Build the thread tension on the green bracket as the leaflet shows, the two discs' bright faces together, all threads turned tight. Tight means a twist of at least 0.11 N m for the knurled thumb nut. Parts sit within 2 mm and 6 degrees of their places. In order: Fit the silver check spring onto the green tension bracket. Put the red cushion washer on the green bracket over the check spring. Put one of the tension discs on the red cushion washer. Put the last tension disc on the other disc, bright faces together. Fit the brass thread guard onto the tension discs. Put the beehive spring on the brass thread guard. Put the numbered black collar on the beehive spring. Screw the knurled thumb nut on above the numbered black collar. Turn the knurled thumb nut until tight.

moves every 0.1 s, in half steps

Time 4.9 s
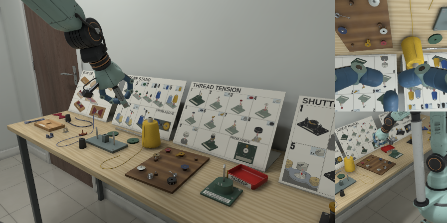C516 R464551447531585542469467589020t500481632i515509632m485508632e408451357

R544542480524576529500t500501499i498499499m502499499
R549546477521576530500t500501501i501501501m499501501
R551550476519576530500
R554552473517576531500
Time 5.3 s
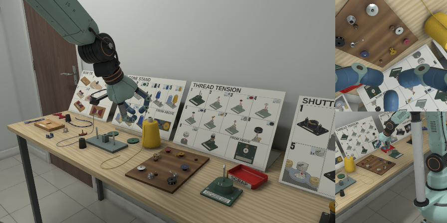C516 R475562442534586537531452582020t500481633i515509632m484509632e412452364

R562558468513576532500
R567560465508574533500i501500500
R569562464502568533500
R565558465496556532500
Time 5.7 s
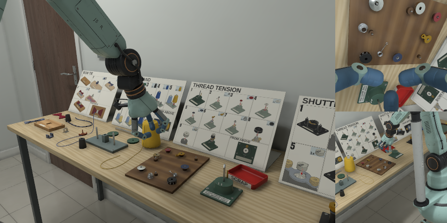C516 R489575434527593525578464551021t500481633i516509633m484509633e424457373

R548544473492536523500
R529526485493518513500
R512512493496508507500
R503502497
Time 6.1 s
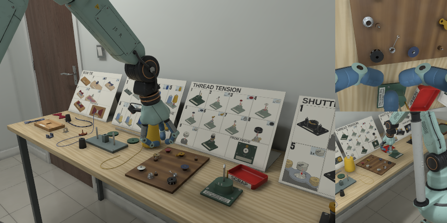C516 R495580431521596518587474541021t500481633i516509633m484509633e432462379

hold
hold
R509518506497500503500
R520536511492502508500
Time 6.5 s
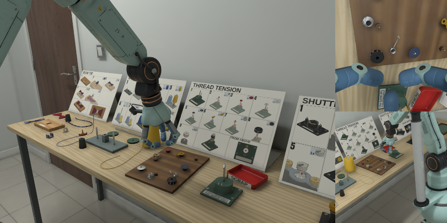C516 R496583432519597516588476541021t500481633i516509633m484509633e433463380

R531554516485504517500
R536566520481506524500
R534574519480506524500
R527574515483504518500
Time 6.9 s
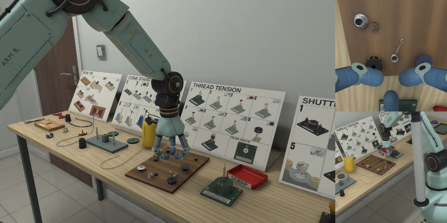C516 R502597435503600502592496540021t500481633i516509633m484509633e447476391

R516564510491502510500
R507548504
R502526500
hold
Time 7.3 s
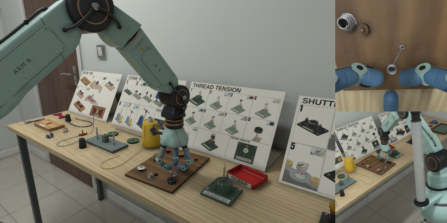C516 R504606436500600500592500539021t500481633i516509633m484509633e454485396

hold
R500498500500500500500
hold
R500502500
R500514500
R500524500
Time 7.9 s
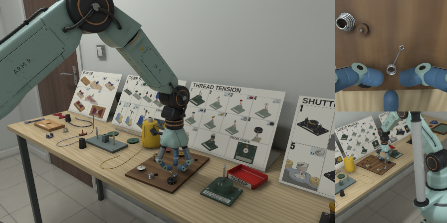C516 R504607436500600500592500539021t500481633i516509633m484509633e454486396

R500530500
R500530502
R500522502
R498514500t500505500i496498500m504498500
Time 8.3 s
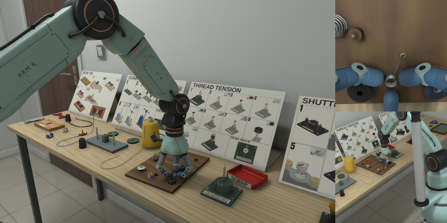C516 R504613436500600500592500539021t500481633i516509633m484509633e456489398

hold
R500502500t500505500i496497500m504498500
Rt500505500i496497500m504497500
Ri496497500m504497500
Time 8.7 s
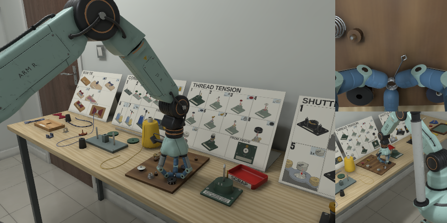C516 R504614436500600500592500539011t500487633i512507633m488507633e456489398

Rt500501498i497499498m502499498
Rt500502497i496498496m504498496
Ri496498496
hold
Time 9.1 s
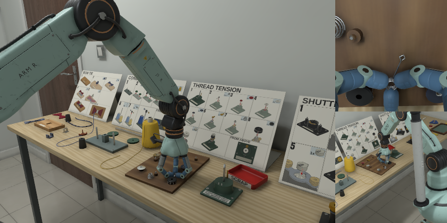C516 R504614436500600500592500539010t500488632i511506632m489507632e456489398

hold
R500492500
R500484500
R500468498500498500500
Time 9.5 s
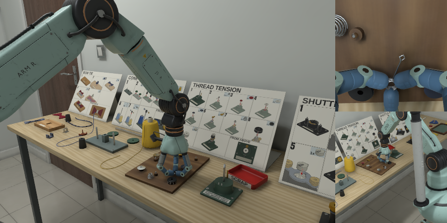C516 R504611436500600500592500539010t500488632i511506632m489507632e456488397

R505452497500490502500
R517438492500464502500
R527434484500436500500
R536444480500422500500
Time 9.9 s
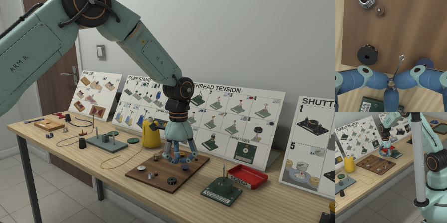C516 R508598434500600500574500568010t500488632i511506632m489507632e453483393

R541458477500418502500
R545468476500416502500
R544476474500416500500
R546480473500416500500
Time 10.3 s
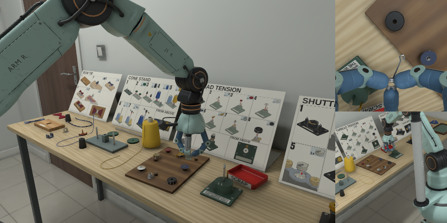C516 R516592429500600500527500596010t500488632i511506632m489507632e455482389

R546480474500416500500
R548482473500414500500
R552486472500416500500
R560490466500416500500
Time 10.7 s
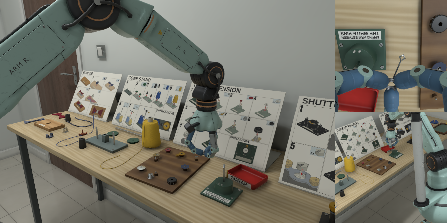C516 R528588422500600500459500591010t500488632i511506632m489507632e459484387

R568492461500422500500
R561496464500450500500
R546498473500480500500
R524500486500494500500
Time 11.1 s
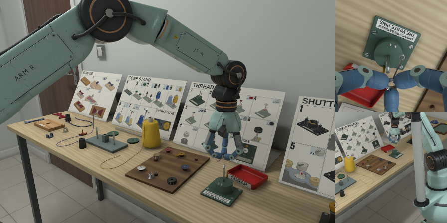C516 R540587415499600500433500574010t500488632i511506632m489507632e466490384

R507500496
hold
hold
R501512502500500498500
R503524505500498498500
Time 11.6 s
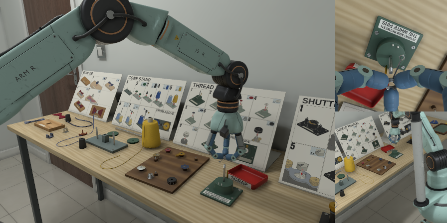C516 R540587415500600500432500574010t500488632i511506632m489507632e467491384

R503524503
R502518500
R500514500
R500512500
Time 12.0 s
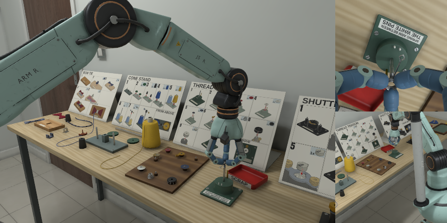C516 R541592416500600500432500573010t500488632i511506632m489507632e468493384

R500512500
R500514500
R500522500
R500528500
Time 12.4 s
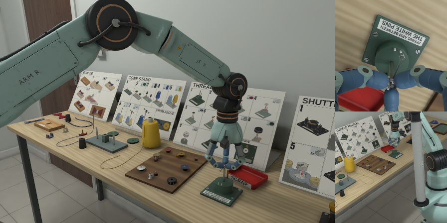C516 R541595416500600500432500573010t500488632i511506632m489507632e469495385

R500532500
R500534500t500501500i497499498m503497498
R500532500t500500499i498499499m502498498
R500526500t500500499
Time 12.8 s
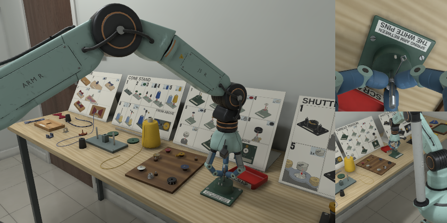C516 R541602416500600500432500573010t500487632i512506632m489507631e471498386

R500524500
R502516500t500501500
R502510500m501498499
R502508500
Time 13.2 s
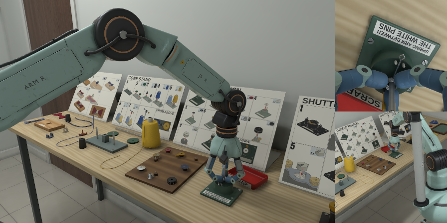C516 R541606416500600500432500573010t500487632i512506632m489507631e472500386

R500506500500504500500i497499498
R500506500500506500500t500502499i496499498m502497499
R502504500500506500500
hold
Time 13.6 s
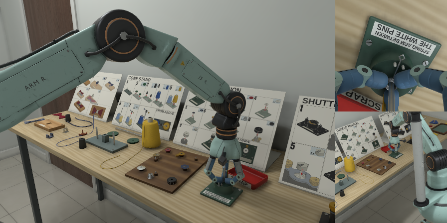C516 R541607416500600500434500575010t500487632i512506632m489507632e472500386

hold
Ri497499498
Rt500501500i499500500m501499500
Rt500499500i501501500m499501500
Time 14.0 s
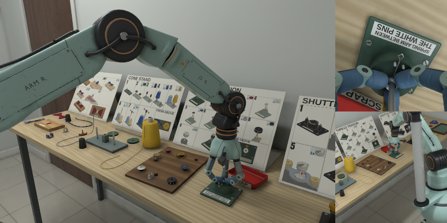C516 R541607416501600500434500575010t500487632i512506632m489507632e472500386

Rt500496500i503502500m497502500
Rt500496500i503502500m496501500
R500500500t500497500
Rm497500500
Rm497500500
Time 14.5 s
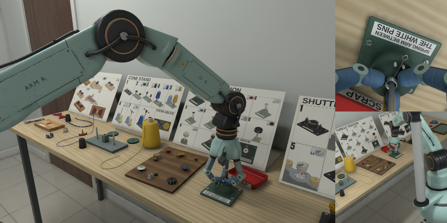C516 R541607416501600500434500575018t500483632i515508632m487509632e472500386

R500498500t500495500i504503500m493502500
R500488500m492502501
R500472500t500496500i504502500m492502501
R500448498i502501500m494501501
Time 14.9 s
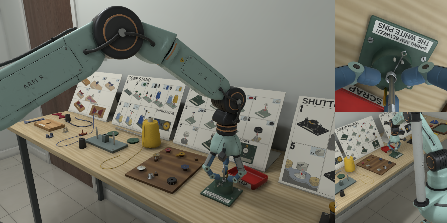C516 R541604416501600500434500575029t500478632i519511632m480512632e471499386

R500428500
R497426505m500499500
R489434518m502499500
R472458545500506500500m503499500
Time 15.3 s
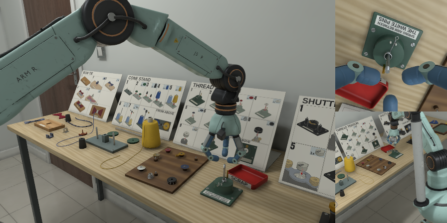C516 R539588418501600500435500576031t500477632i520511632m478512633e467492385

R455478573500512500500
R442498591500516500500
R438510598500520500500m501500500
R437514602500524500500
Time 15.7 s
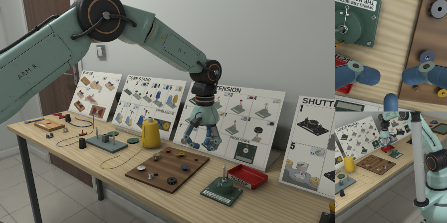C516 R528588436501600500444501583030t500477632i520511632m480511633e461490393

R438514600500524500500
R436516599500524500500
R436516599500524500500
R435518601502524500500
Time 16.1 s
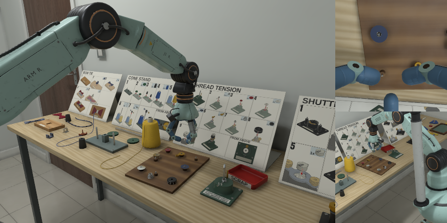C516 R512591460501600499462501593030t500477632i520511632m480512633e455494403

R436524599502520500500
R441536592502514500500
R448546582
R465548557500502500500
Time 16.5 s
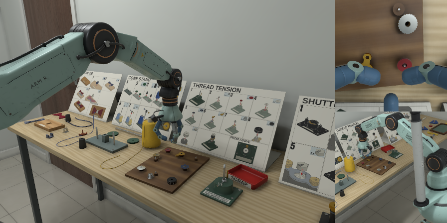C516 R500599479501600499470501595030t500477632i520511632m480512633e451503415

R480540532
R491522512502500500500
hold
hold
